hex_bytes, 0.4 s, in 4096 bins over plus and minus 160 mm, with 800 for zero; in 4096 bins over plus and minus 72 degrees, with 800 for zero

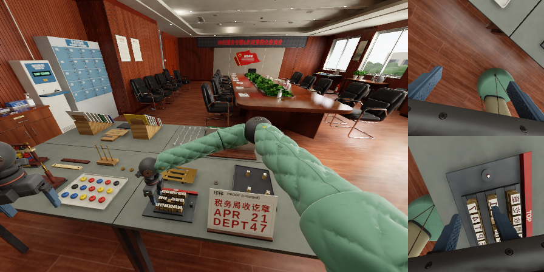R -241 636 488, 0 100 0, 14 0 99, 52. L -559 438 297, 0 100 0, 96 0 28, 110. Camera 731, 0 48 88, 100 -1 0

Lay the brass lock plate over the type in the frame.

7D7BEC7857FF80081A6AC804802801800800800000
